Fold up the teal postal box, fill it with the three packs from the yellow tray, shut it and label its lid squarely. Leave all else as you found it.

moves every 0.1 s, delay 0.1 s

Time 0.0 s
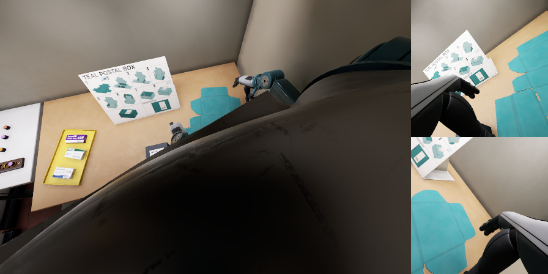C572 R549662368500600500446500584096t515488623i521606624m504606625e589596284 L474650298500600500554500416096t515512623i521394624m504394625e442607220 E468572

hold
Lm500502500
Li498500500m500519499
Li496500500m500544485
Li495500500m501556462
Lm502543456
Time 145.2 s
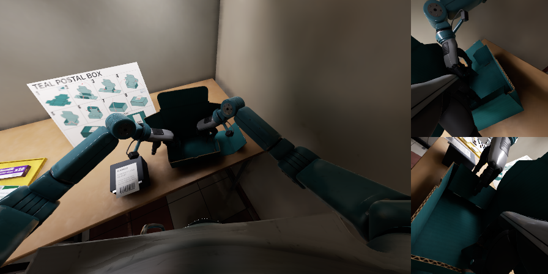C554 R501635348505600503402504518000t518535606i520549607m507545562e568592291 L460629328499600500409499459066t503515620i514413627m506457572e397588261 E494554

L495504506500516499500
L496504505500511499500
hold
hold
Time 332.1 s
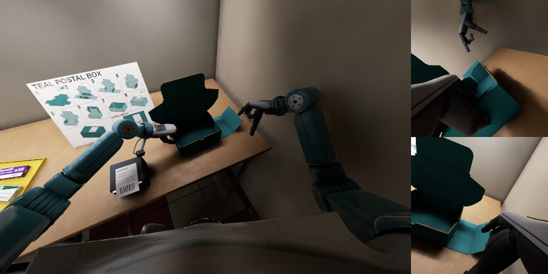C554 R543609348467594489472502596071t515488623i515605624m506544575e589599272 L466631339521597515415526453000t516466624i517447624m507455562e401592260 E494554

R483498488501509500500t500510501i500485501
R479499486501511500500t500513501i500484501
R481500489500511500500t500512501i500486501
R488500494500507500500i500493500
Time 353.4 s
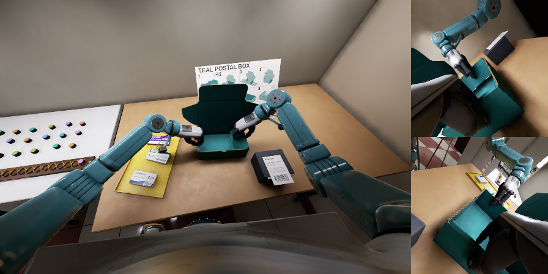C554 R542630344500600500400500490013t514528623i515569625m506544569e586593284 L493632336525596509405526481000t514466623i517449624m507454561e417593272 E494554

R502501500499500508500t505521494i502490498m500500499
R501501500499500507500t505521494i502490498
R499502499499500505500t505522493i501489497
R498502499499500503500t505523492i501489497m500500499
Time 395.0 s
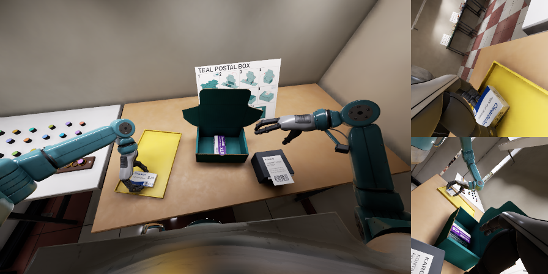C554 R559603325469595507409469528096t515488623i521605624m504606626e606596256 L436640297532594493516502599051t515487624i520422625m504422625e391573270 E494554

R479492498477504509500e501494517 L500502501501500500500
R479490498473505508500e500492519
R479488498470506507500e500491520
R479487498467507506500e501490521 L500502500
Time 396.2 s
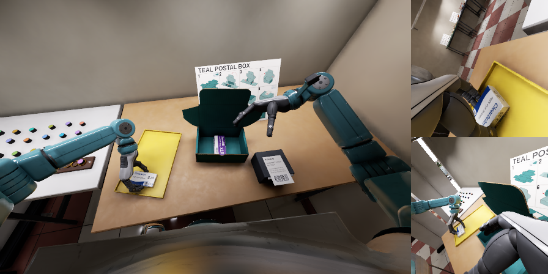C554 R536582323442521421437549560096t515488623i521605624m504606626e607579281 L436640297532595493516501599051t515487624i521422625m504422625e391573270 E494554

R497487515457515487500e503478515
R499489516458516486500e503478514
R502491518459517485500e504478512
R505492519460518485500e504479510
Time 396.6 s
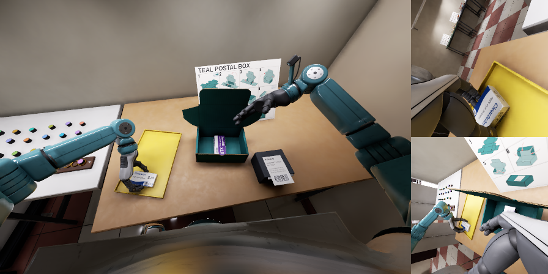C554 R535576330425488434462588527096t515488623i521605624m504606626e609570288 L436640297532595493516501599051t515487624i521422625m504422625e391573270 E494554

R507493520462518485500e504479508
R509494520464518485500e504479507
R511495519465518486500e504480506
R513496518467517487500e504482505
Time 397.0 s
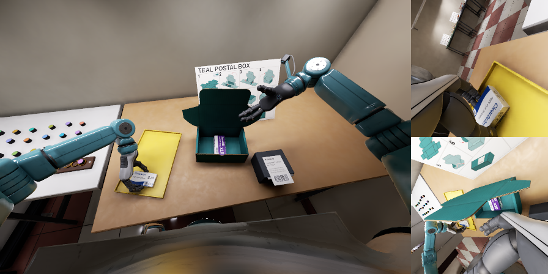C554 R538574338410479462482598488096t515488623i521605624m504606626e610561291 L436640297532595493516501599051t515487624i521422625m504422625e391573270 E494554

R514497517470516488500e503483504
R515497516473516489500e504484502
R514496514475515491500e504485500
R514497512478513492500e502488502
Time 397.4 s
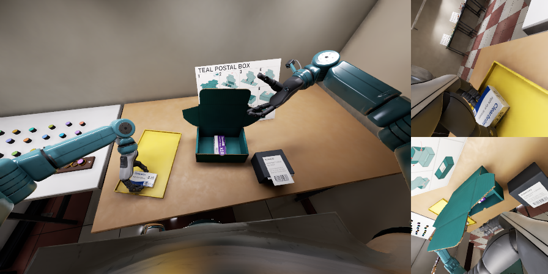C554 R543572347401485494491586450096t515488623i521605624m504606626e612554292 L436640297532594493516501599051t515487624i521422625m504422625e391573270 E494554

R513497510481512493500e503489501
R512498508484510494500e503490499
R510498507486508496500
R508498505490506497500
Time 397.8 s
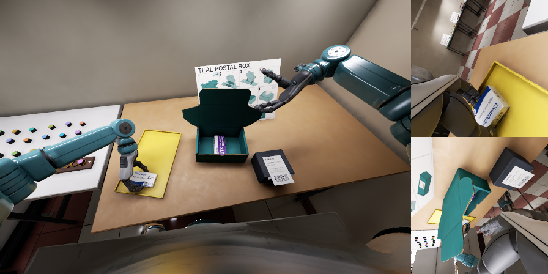C554 R549572351401496513488571431096t515488623i521605624m504606626e613550292 L436640297532595493516501599051t515487624i521422625m504422625e391573270 E494554

R505499504493505498500
hold
R501500501499501499500 Lt499484498
hold
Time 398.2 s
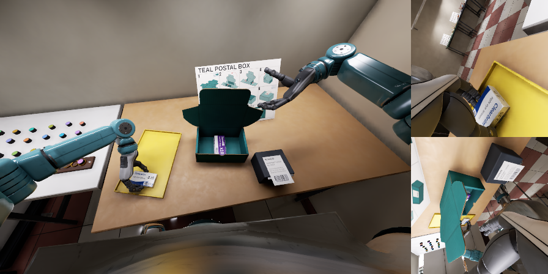C554 R551571353402500519486565425096t515488623i521605624m504606626e613550292 L436640297532595493516501599051t515487624i521422625m504422625e391573270 E494554

R500500500500500500500
hold
Rt500503501i500497501m500497500 L500499501
R499502500t500509502i500491501m500491500 L502490502502499500500
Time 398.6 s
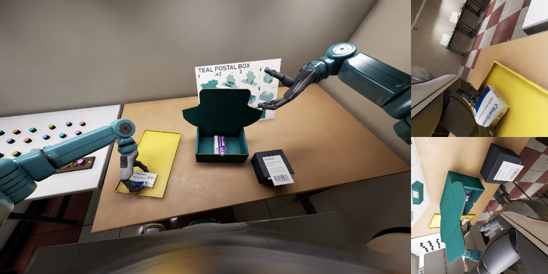C554 R551571353402500519486565425096t515488623i521605624m504606626e613550292 L436640297532595494516501599051t515487624i521422625m504422625e391573270 E494554

R499504500t500511501i500488501m500488500 L506480504502496500500
R500505500t500512501i500488500m500489500 L515478506501490500500
R500506500t500510500i500490500m500489500 L522482509500485500500
R500507500t500510500i500489500m500488500 L526485511500482500500
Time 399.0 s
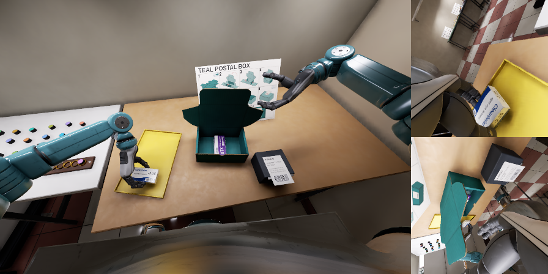C554 R551573353402500519486565425074t515502625i521590626m504592626e613551292 L441632300532595500503499600051t514487624i521422625m504422625e391572270 E494554

R500507500t500510500i500489500m500488500 L527487511499482499500
R500507500t500510500i500489500m500488500 L528488511499482499500e505499506
R500508500t500510500i500489500m500488500 L527488511499482500500t501484498
R500509500t500509500i500495500m500495500 L527488512500482500500
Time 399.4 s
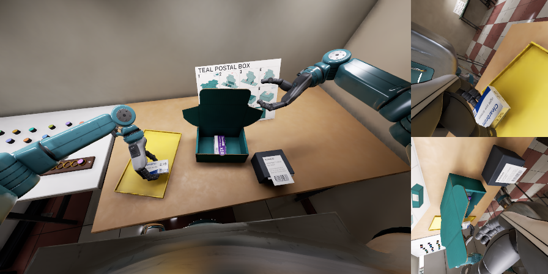C554 R551576353402500519486565425048t515513625i521576626m504577626e612552292 L453627305531595507476501597051t514487624i521422625m504422625e393571273 E494554

R500509500t500509500i500495500m500494500 L528489512500482499500
R500510500t500504499i500494499m500497499 L529489512500482499500t502484498i499511499m500504500
R499510500t501516496i500486497m500491498 L529489512500482500500
R499509500t500501500i500499500m500499500 L529489513500482500500
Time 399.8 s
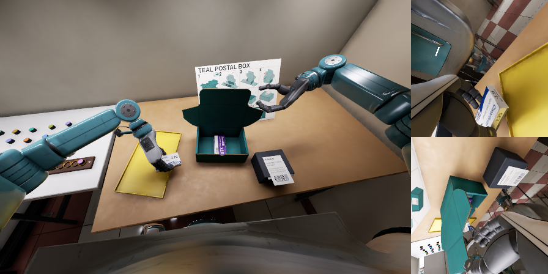C554 R551580353402500519486565425031t515523624i521568625m504571625e612554292 L465622311528595515451501587049t514487624i521421625m504424625e396573275 E494554

R500508500t500510498i500496499m500497499 L529490513500482500500
R501508500t499494502i500507502m500503501 L530491513500482500500
R500507500 L530492514500482500500e510499509
R500506500i500505501 L531493515500481499500
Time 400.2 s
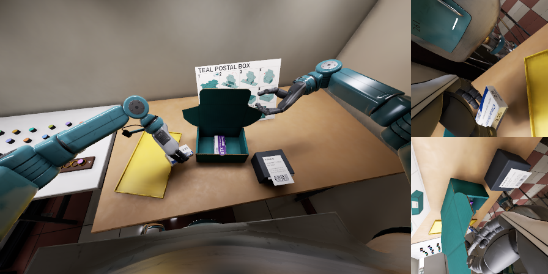C554 R551584353402500519486565425032t515524625i521570626m504571625e611555292 L479617318522595522427501569049t515487624i521421625m504425625e401573279 E494554

R500505500 L531493515501482499500
R500505500 L532494514501482500500
R500504500e499498501 L532496514501482500500
R500503500 L533497515501482500500
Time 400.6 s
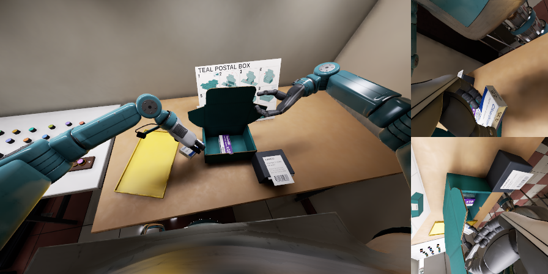C554 R551586353402500519486565425034t515522625i521571626m504571625e611555292 L492616325515595528412500547048t515486624i521421626m504426625e407573283 E494554

L533498515501482500500
L534500514501482500500
L534502515501482499500t502486498m500501499
L535504515501482499500
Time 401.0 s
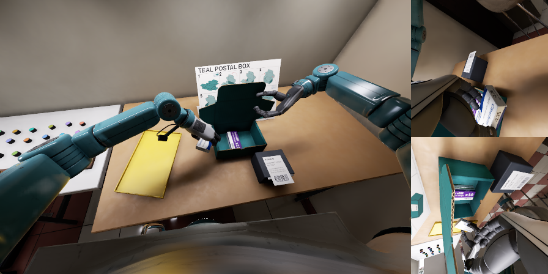C554 R551586353402500519486565425034t515522625i521571626m504571625e611555292 L506616331507595532402500522047t515486624i521421626m504428624e418574287 E494554

L534507514501482500500
L530514512501485500500
L523521509501488499500
L512528505
